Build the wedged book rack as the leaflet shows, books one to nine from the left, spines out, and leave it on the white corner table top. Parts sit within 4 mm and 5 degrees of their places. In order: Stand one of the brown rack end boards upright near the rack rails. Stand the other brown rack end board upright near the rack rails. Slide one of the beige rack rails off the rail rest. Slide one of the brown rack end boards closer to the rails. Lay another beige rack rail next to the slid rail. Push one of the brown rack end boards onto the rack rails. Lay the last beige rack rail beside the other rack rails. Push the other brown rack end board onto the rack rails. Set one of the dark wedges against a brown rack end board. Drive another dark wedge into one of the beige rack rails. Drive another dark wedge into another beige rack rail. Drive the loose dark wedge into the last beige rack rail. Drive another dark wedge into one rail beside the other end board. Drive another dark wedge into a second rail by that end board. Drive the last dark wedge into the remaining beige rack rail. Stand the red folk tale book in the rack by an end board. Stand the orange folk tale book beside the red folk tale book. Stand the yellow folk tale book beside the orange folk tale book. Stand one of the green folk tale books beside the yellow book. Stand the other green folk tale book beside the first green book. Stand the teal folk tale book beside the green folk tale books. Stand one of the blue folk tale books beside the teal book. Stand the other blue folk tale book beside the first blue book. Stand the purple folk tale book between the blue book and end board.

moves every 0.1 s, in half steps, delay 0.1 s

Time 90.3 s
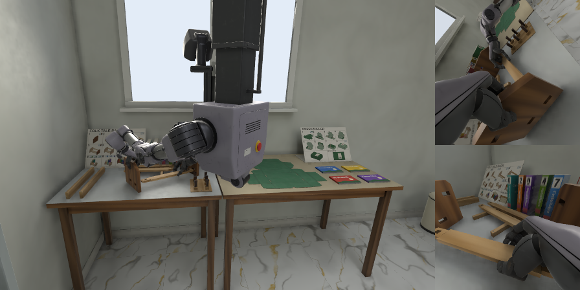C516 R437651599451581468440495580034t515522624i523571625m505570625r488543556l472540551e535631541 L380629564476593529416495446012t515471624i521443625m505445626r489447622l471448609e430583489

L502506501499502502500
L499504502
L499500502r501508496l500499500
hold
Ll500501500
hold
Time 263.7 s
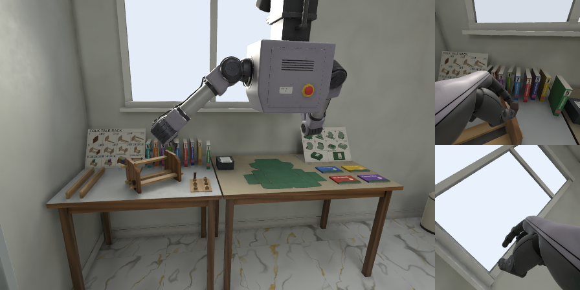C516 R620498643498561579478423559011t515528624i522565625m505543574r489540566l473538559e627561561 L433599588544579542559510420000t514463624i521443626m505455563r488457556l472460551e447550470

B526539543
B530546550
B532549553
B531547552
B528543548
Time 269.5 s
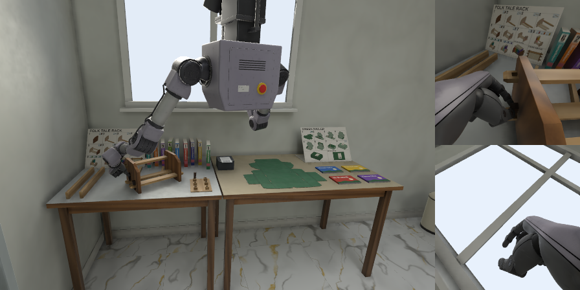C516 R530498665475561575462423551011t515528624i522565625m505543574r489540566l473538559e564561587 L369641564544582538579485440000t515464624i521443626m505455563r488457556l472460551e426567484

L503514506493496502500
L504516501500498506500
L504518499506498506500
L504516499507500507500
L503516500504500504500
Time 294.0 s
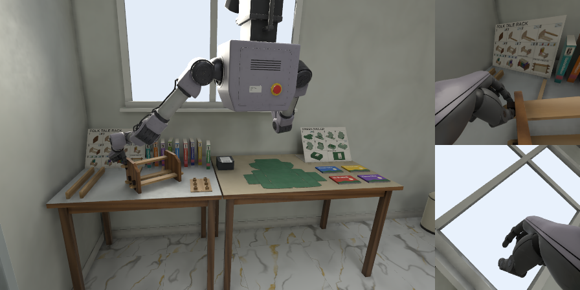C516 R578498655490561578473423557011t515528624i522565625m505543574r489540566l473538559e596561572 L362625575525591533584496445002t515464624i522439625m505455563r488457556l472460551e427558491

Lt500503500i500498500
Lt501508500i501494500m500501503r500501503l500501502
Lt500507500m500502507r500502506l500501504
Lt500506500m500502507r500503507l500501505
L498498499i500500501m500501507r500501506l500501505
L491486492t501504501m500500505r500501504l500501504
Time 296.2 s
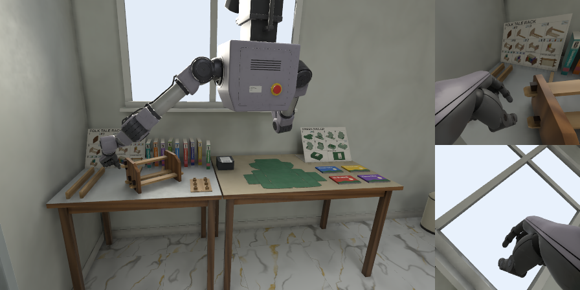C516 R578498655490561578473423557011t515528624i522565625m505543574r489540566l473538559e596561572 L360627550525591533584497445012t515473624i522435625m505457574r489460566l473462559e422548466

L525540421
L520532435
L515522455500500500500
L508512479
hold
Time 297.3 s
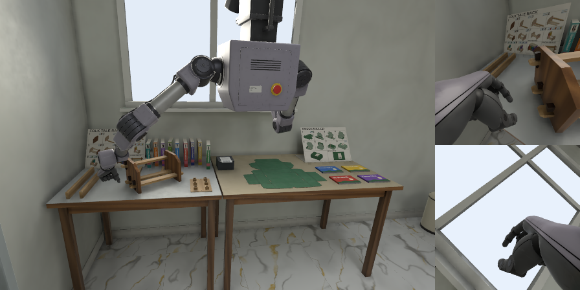C516 R578498655490561578473423557021t515522626i523573627m505543581r489540566l473538559e596561572 L366636533525591533584497445012t515473624i522435625m505457574r489460566l473462559e424545457

Rt500470497m500560538
Ri502516497m500545520
Ri501506498m500527502
Rm500511499
Rm500508499
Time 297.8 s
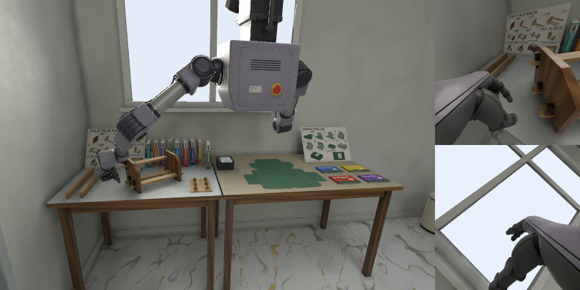C516 R578498655490561578473423557096t515489623i526605625m505600626r489540566l473538559e596561572 L366636533525591533584497445012t515473624i522435625m505457574r489460566l473462559e424545457

hold
R503512502498500499500t500507501i499494501m500494500 L502490511498506503500
R509536508493500496500t500511501i499490501m500489500 L506476532496516507500
R519566515487502494500t500513501i499488501m500488500 L513456558491528513500
R529592518482502491500t500512500i499489500m500489500 L523434583490540520500
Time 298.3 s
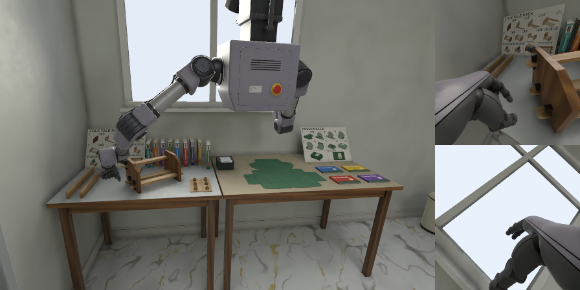C516 R580504656492564576472425560086t515497624i525597626m505598625r489540566l473538559e601563569 L367632538524593529579498439012t515473624i522435625m505457574r489460566l473462559e422544458

R534612517478502490500t500511500i499490500m500490500 L533420597488546526500
R540622511476502489500t500511500i499490500m500489500 L539412603491546530500
R546620506476502489500t500511500i499490500m500489500 L542414598493540529500
R550620499476502489500t500511500i499489500m500489500 L546408596497538531500
R554616494476504489500t500510500i499489500m500489500 L547406590499534531500
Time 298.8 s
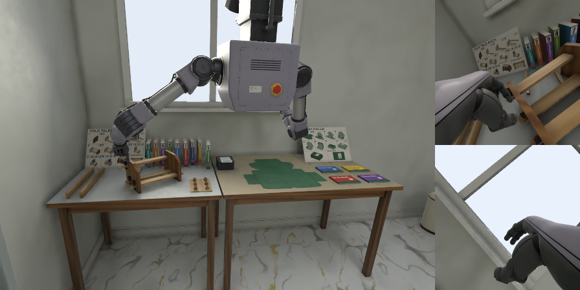C516 R591536659501579561466443575053t515514624i524581626m505581625r489540566l473538559e621567554 L376609564507599513548508412012t515473624i522435625m505457574r489460566l473462559e419544465

R556614486476504489500t500502500i500498500m500498500 L546406584502528530500
R561614479476502489500t500498500i500499500m500499500 L547400582507524530500
R564610474478502490500t500499500i500498500m500498500 L548398573511520528500
R567608469478504490500t500501500i500498500m500499500 L548394569512518526500
R568604465478504490500t501509499i500495499m500496499r500500499l500500499 L549392565513514525500
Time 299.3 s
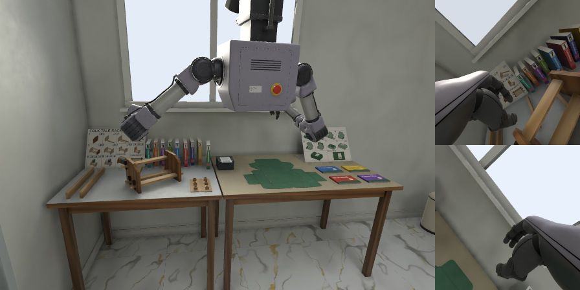C516 R608567653510590542464464586041t515518624i523574626m505574625r489540566l473538559e639563540 L388582586482596519521523405012t515473624i522435625m505457574r489460566l473462559e422551476

R570594461478504490500t500501500i500498500m500499500r500500501l500500501 L548392559518510521500
R577594454476504489500t500501500 L549388553520506520500
R576586451478504490500t500506499i500497499m500497499r500500499l500500499 L549388546523504517500
R576578451478504490500t500501500i500501500m500499500r500501500l500500499 L551386542523504512500
R566564457482502491500i500501500l500500499 L552386538524502511500
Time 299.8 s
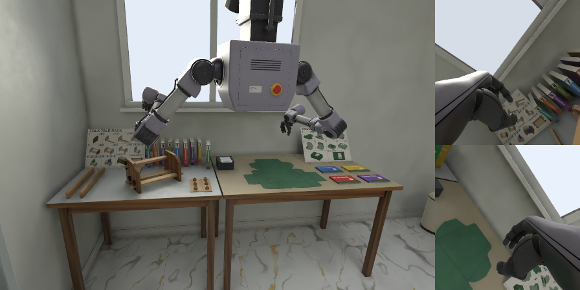C516 R628593640521596521465487593031t515524624i523570625m505571625r489540566l473538559e654553530 L401550601467586538508542410012t515473624i522435625m505457574r489460566l473462559e429560493

R550544466487502494500t500497501r500500501l500500501 L554382534526502507500
R530522479493502496500 L555384528528502504500
R511510490t500499500 L558380525531500501500
L556388519530502498500
L559388516529504495500
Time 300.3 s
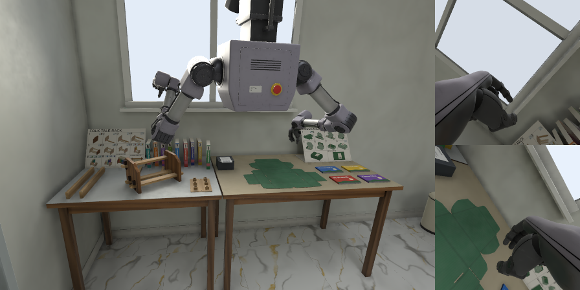C516 R638602633525596513466496594035t515522625i523572625m505572625r489540566l473538560e658548527 L416518610464572559505565424012t515473624i522435626m505457574r489460566l473462559e443563519

L550406511525504495500
L540430509519502496500
L523460505512502496500
L509484501
hold
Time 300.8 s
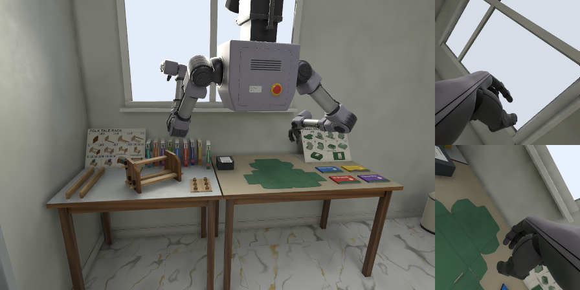C516 R638602633525596513466496594035t515522624i523572625m505572625r489540566l473538560e658548527 L426498613468562572506577436012t515473624i522435626m505457574r489460566l473462559e453561533

hold
hold
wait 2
B500498504
B501496510
B501494518
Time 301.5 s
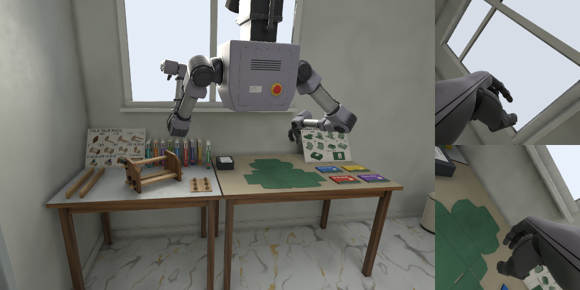C516 R637602634525596513466496594035t515522624i523572625m505572625r489540566l473538560e659548529 L426498612468562572506577437012t515473624i522435625m505457574r489460566l473462559e453561532

B502492525
R500500500 B503489533
B503486539
B504484546
B504483551
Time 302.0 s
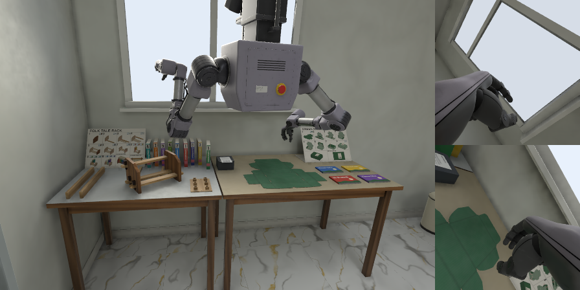C516 R625602648523596516455496589035t515522624i523572625m505572625r489540566l473538560e659548547 L418498601460562568514577438012t515473624i522435626m505457574r489460566l473462559e455561524

B505481558
B506479563
B506477567
B506476572
B507475574
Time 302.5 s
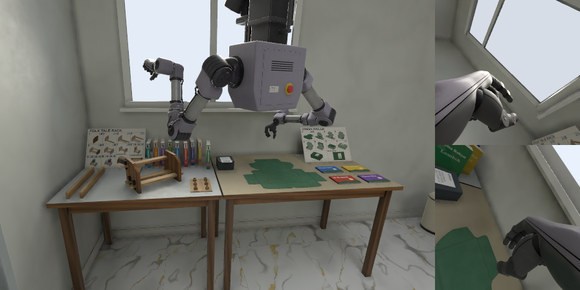C516 R597602670519596521435496576035t515522624i523572625m505572625r489540566l473538560e652548581 L406498575445562556528577443012t515473624i522435626m505457574r489460566l473462559e460561508

R500500500498500501500 B507474577
B508473582
B508473582
B508473582
B508472584
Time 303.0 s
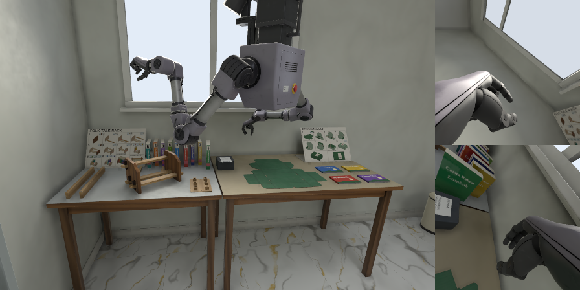C516 R554602687512596525415497553035t515522624i523572625m505572625r489540566l473538560e633548620 L400498540431562537544577454012t515473624i522435626m505457574r489460566l473462559e472561492

B508473582
B507473580
B507473580
R500500500 B507474577
B507476574
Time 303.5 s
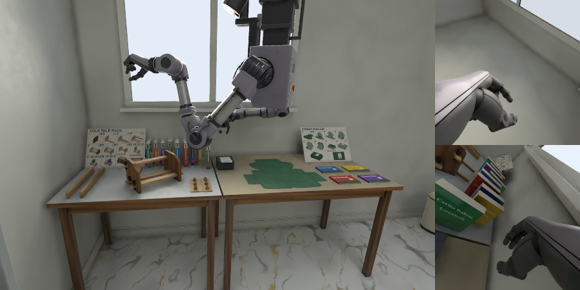C516 R507602691504596528403497525035t515522624i523572625m505572625r489540566l473538560e603548651 L406498504423562514556577470012t515473624i522435625m505457574r489460566l473462559e489561480

B507477570
B506478566
B505479561
B504481555
B504483550
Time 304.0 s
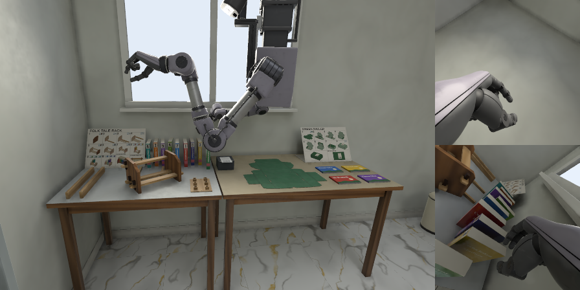C516 R469602683497596528400497499035t515522624i523572625m505572625r489540566l473538560e573548668 L419498476422562494562577485012t515473624i522435625m505457574r489460566l473462559e504561475

B504486544
B503488537
B502490531
B502492522
B501494516
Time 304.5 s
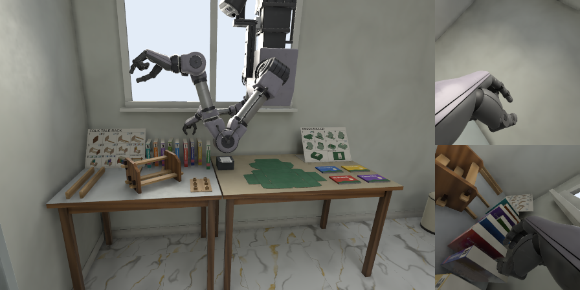C516 R448602674493596527401497485035t515522624i523572625m505572625r489540566l473538560e555548674 L429498462423562482563577494012t515473624i522435626m505457574r489460566l473462559e513561473

B501497508
hold
hold
hold
hold
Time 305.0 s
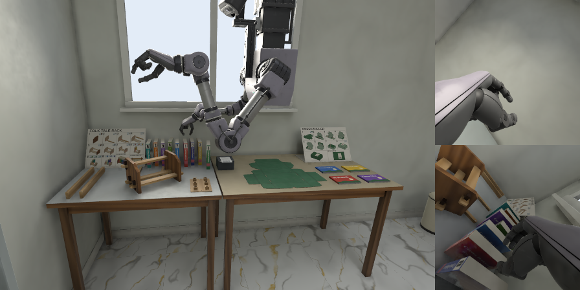C516 R445602673492596526402497483035t515522624i523572625m505572625r489540566l473538560e553548675 L430498461424562481564577495012t515473624i522435625m505457574r489460566l473462559e513561474

hold
E498500
E483498
E454495
E420491
E390488
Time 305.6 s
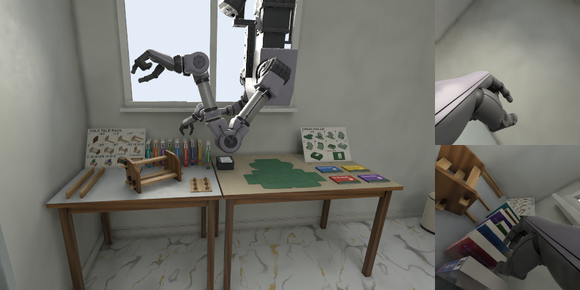C516 R445602673492596526402497482035t515522624i523572625m505572625r489540566l473538560e553548675 L430498461424562481564577495012t515473624i522435625m505457574r489460566l473462559e513561474

E373486
E369485
E382487
E410490
E445494
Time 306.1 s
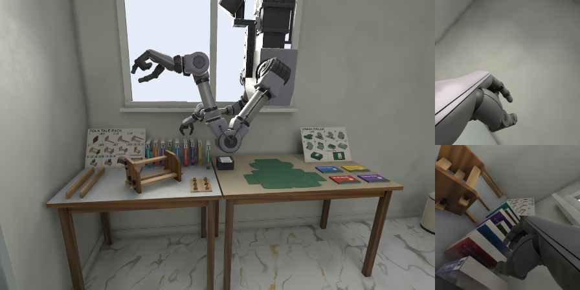C516 R445602673492596526402497482035t515522624i523572625m505572625r489540566l473538560e553548675 L430498461424562481564577495012t515473624i522435625m505457574r489460566l473462559e513561474

hold
hold
hold
hold
hold
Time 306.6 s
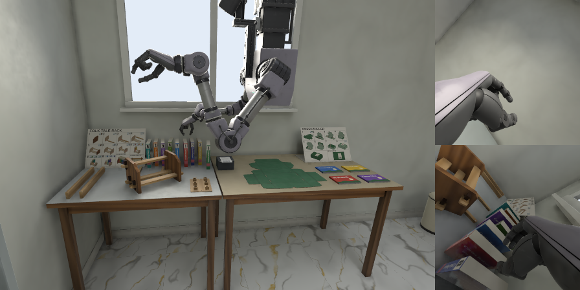C516 R445602673492596526402497482035t515522624i523572625m505572625r489540566l473538560e553548675 L430498461424562481564577495012t515473624i522435625m505457574r489460566l473462559e513561474

hold
R494520497
R488540491500498500500
R485552485500496500500
R486554487
R491548491
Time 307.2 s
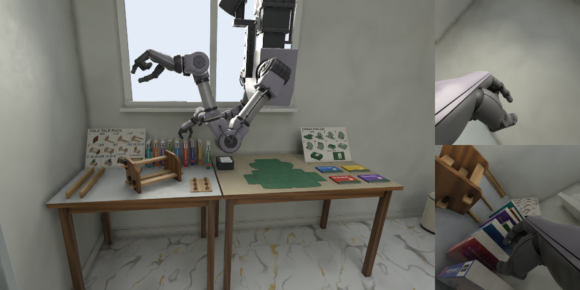C516 R442612670492596526402497481035t515522624i523572625m505572625r489540566l473538560e551559664 L430498461424562481564577495012t515473624i522435626m505457574r489460566l473462559e513561474

R496536497
R499520503
hold
R502500499
hold
Rt500502500i500499500m500499500
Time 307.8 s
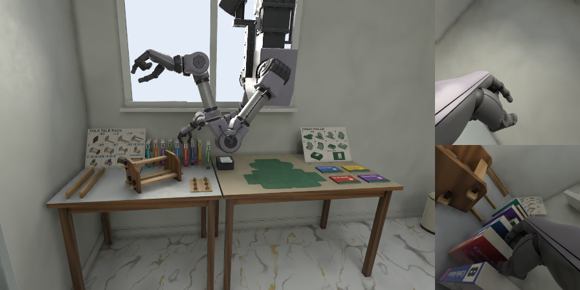C516 R442617670491596526402497481035t515522624i523572625m505572625r489540566l473538560e550562660 L430498461424562481564577495012t515473624i522435626m505457574r489460566l473462559e513561474

Rt500505500i500495500m500495500
hold
Rt500504500i500495500m500495500
Rt500504500i500495500m500495500
Rt500499500i500495500m500500501
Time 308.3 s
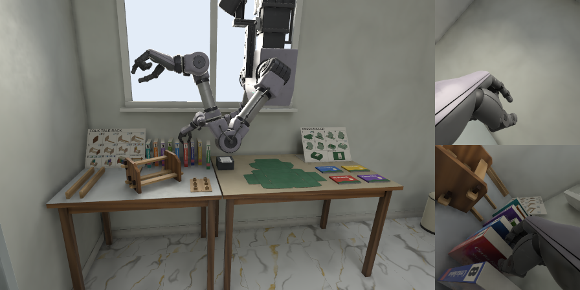C516 R442617670491596526402497481025t515526624i522566625m505566625r489540566l473538560e550562660 L430498461424562481564577495012t515473624i522435626m505457574r489460566l473462559e513561474

Rt500505499i500498499m500498499r500500499
Rt502518494i499493497m500492496r500500497l500500498
Rt503530489i499488496m500487494
R500500500500498500500t503531488i499485495m500486494r500500497l500500497
R498498501i499484495m500485494r500500497
R500490500l500500498
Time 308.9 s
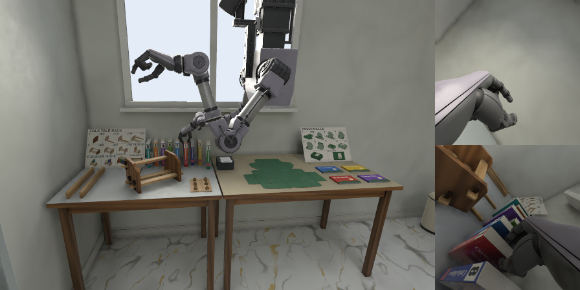C516 R442617670491596526402497480021t515529624i522565625m505565625r489540563l473538557e550562661 L430498461424562481564577495012t515473624i522435625m505457574r489460566l473462559e513561474

R501478497r500500497l500500498
R501456481500498500500t504530488r500500497l500500498
R504438457500494500500
R509422429500490500500r500501497l500501498
R512418414500486500500
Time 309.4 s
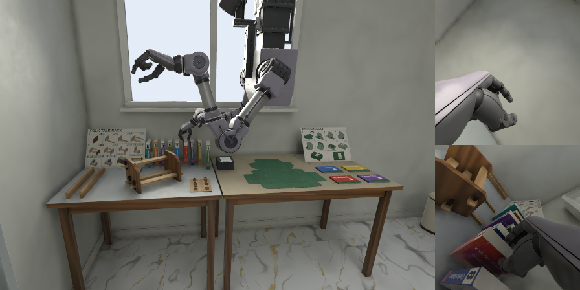C516 R443607663491596526403497477021t515529624i522565625m505565625r489540559l473538554e552560663 L430498461424562481564577495012t515473624i522435626m505457574r489460566l473462559e513561474

R511416407500484500500
R506412403500484500500r500501499l500501498
R499412402499484498500
R492414402499482498500
R474422402500480500500
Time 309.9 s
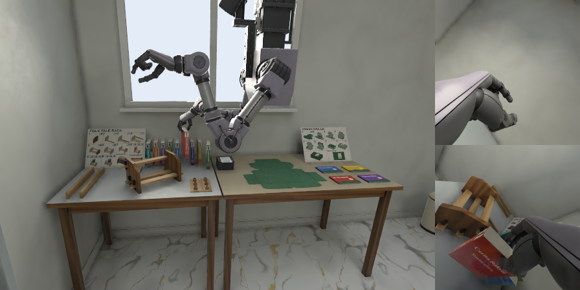C516 R445584638487596525407497463021t515529624i522565625m505565625r488542556l472539552e545570649 L430498461424562481564577495012t515473624i522435626m505457574r489460566l473462559e513561474

R457430400500480500500
R438446402497482499500
R422462403499484498500
R414478405500486500500
R410486406500488500500
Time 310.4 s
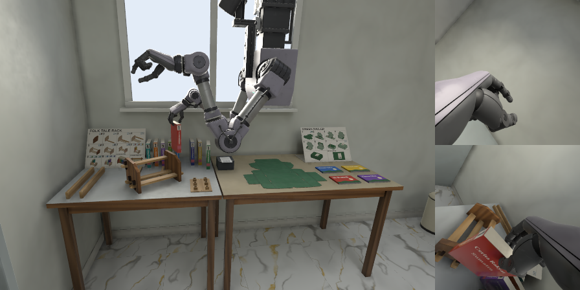C516 R430571612483596522414497449021t515529624i522565625m505565625r488542556l472539551e517573607 L430498461424562480564577495012t515473624i522435626m505457574r489460566l473462559e513561474

R410494410500490500500
R409498408501490502500
R413500411501492502500
R414502408499492503500
R415502410499492503500
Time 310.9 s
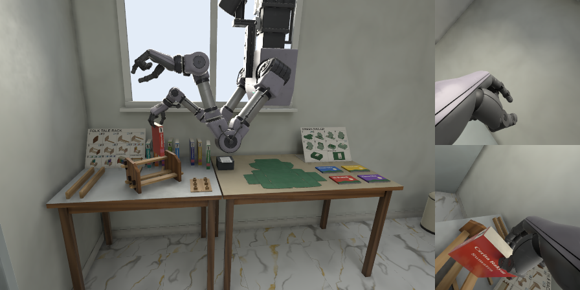C516 R406571587482596521419498441021t515529624i522565625m505565625r488542556l472539551e500560586 L430498461424562480564577495012t515473624i522435626m505457574r489460566l473462559e513561474

R423504417499494503500
R442502436499496503500
R462500459
R480500479499498503500
hold
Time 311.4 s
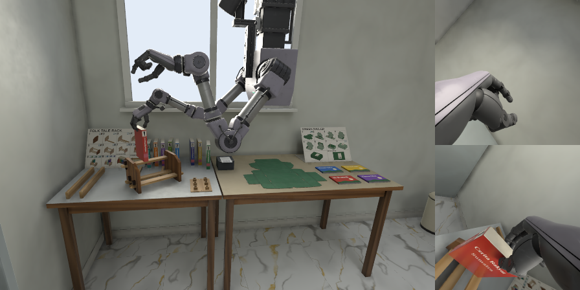C516 R390572569481596520422497437021t515529624i522565625m505565625r488542556l472539551e492550579 L430498461424562481564577495012t515473624i522435625m505457574r489460566l473462559e513561474

hold
hold
hold
hold
hold
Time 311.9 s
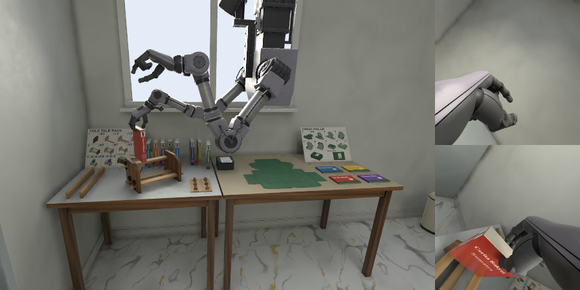C516 R390572569480596519423496437021t515529624i522565625m505565625r488542556l472539551e492550579 L430498461424562481564577495012t515473624i522435626m505457574r489460566l473462559e513561474

hold
R498496501
hold
hold
hold
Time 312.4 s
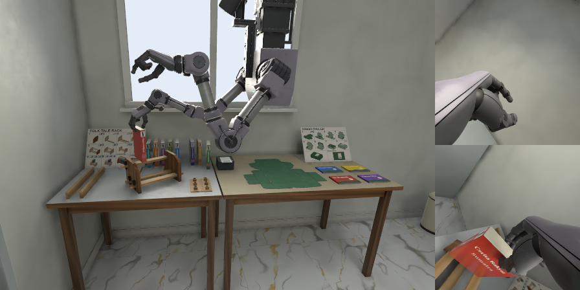C516 R389572569480596519423496437021t515529624i522565625m505565625r488542556l472539551e492550579 L430498461424562481564577495012t515473624i522435625m505457574r489460566l473462559e513561474

B500500502
B502499507
B502499510
B501499507
R500498500
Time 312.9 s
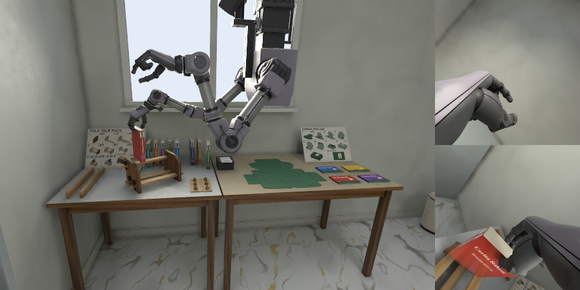C516 R388571566479596519424496435021t515529624i522565625m505565625r488542556l472539551e491550578 L432498458424562479564577497012t515473624i522435625m505457574r489460566l473462559e514561473

hold
hold
hold
hold
R497518499
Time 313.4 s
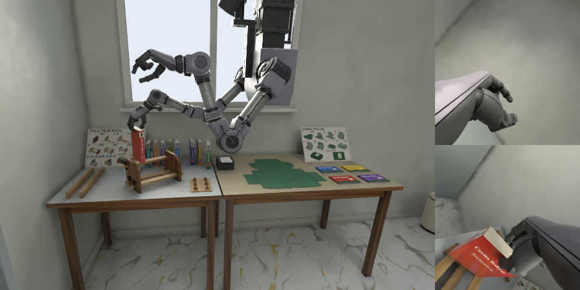C516 R389572566479596519424496435021t515529624i522565625m505565625r488542556l472539551e491550578 L432498458424562479564577497012t515473624i522435625m505457574r489460566l473462559e514561473

R496540500
R496560500
R494570501500502500500
R493572499
R494568501
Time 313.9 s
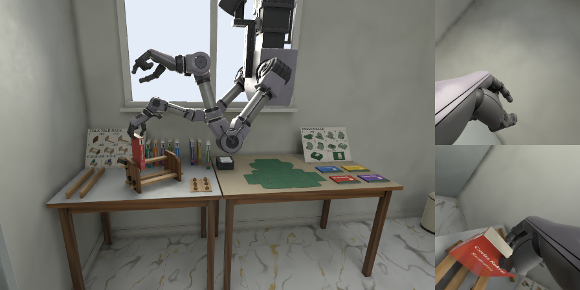C516 R387586566480596519423497436021t515529624i522565625m505565625r488542556l472539551e492553580 L432498458424562479564577497012t515473624i522435626m505457574r489460566l473462559e514561473

R494558501
R494540501
R496520500
Rt502530488m500486494r500501499l500501499
hold
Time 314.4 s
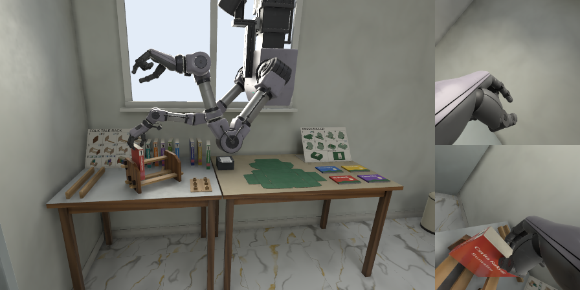C516 R386599567480596519423497436021t515529624i522565625m505565625r488542556l472539551e492553582 L432498458424562479564577497012t515473624i522435625m505457574r489460566l473462559e514561473

hold
hold
hold
R499496498
hold
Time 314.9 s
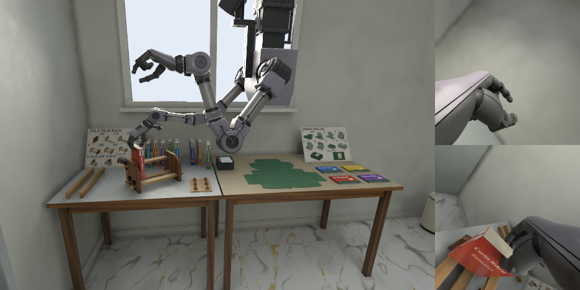C516 R386598566480596519423497436021t514529624i522565625m505565625r488543555l472540550e492553582 L432498458424562479564577497012t515473624i522435626m505457574r489460566l473462559e514561473

hold
hold
R496506500
R491514500
R491518500
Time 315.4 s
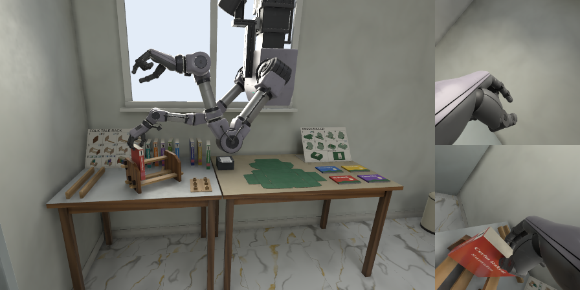C516 R385600566480596519423497436021t514529624i522565625m505565625r488543555l472540550e491553582 L432498458424562479564577497012t515473624i522435626m505457574r489460566l473462559e514561473

R491516500497502499500
R496514500
R497510499500500500500
R500510500
R498508501
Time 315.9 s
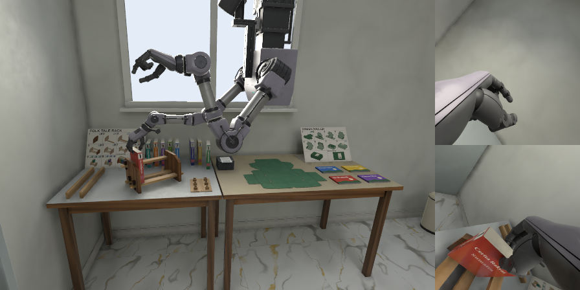C516 R384604566481596518423497436021t514529624i522565625m505565625r488543555l472540550e490552583 L432498458424562479564577497012t515473624i522435625m505457574r489460566l473462559e514561473

hold
Rt504530488
R500500500
hold
R500502500t503523492i499488496m500489496
Rt501508498i500496499m500496499
Rt500499500i500501500m500501500
hold
Ri500501500m500501500
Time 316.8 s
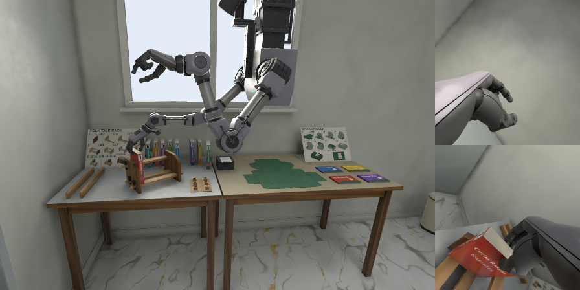C516 R384606566480596518423497436025t514526624i522566625m505567625r488543555l472540550e490551583 L432498458424562479564577497012t515473624i522435625m505457574r489460566l473462559e514561473

Rt500500499i500501500m500501500
Rt500498500i500503500m500503500
Rt500495500i500505500m500505500r500499503l500499503
Ri500504500m500503500r500499505l500499504
Rt500498500i500502500r500499506l500499504
R498498501r500499505l500499505
R498492501r500499505l500499504
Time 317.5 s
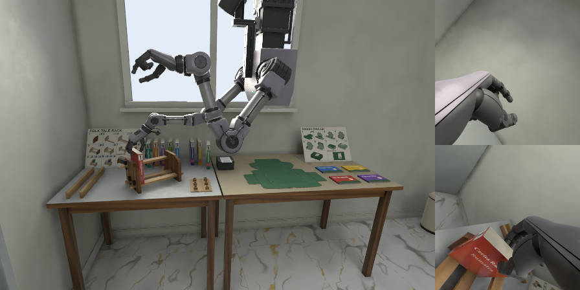C516 R384606566481596518423497436034t514522624i523571625m505571626r488542561l473539554e490551583 L432498458424562479564577497012t515473624i522435626m505457574r489460566l473462559e514561473

R500484500r500499504l500499504
R502482499r500499503
R500480500
R500470500
R498460510500502500500
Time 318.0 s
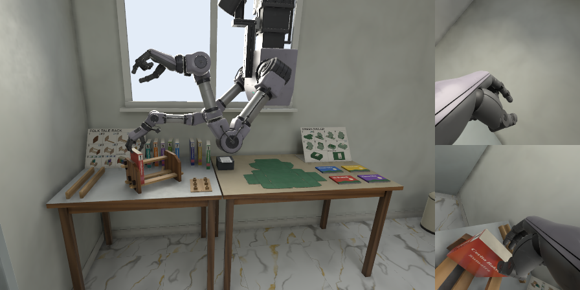C516 R384601567481596518423497436034t514522624i523571625m505571625r489540566l473538559e490552583 L432498458424562479564577497012t515473624i522435626m505457574r489460566l473462559e514561473

R499472550500508500500
R499492593500516500500
R501508619500518500500
R501512628500520500500
R501514632500520500500
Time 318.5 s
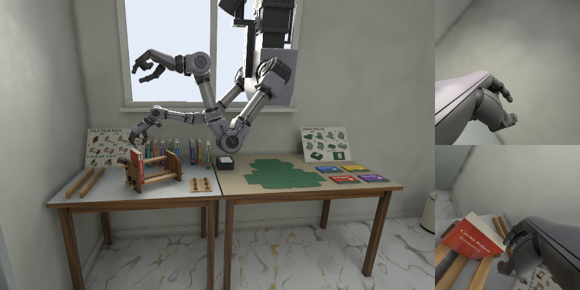C516 R384597588482596520416496446034t514522624i523571625m505571625r489540566l473538559e491557595 L432498458424562479564577497012t515473624i522435626m505457574r489460566l473462559e515561473

R501516632502520499500
R502516634502520499500
R504516631500518500500
R504518631501518502500
R504518629501516502500
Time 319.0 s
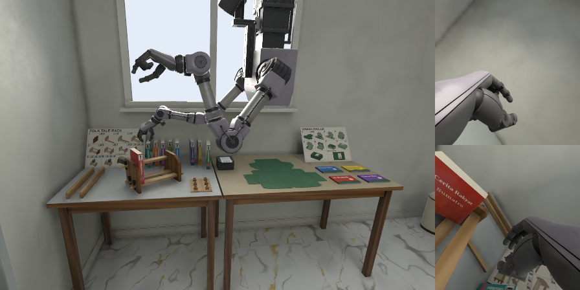C516 R385602624487596524408497462034t514522624i523571625m505571625r489540566l473538559e492559616 L432498458424562479564577497012t515473624i522435626m505457574r489460566l473462559e515561473

R503520631500516500500
R502520630500516500500
R502520625501516502500
R504518617503516501500
R503514589502512499500
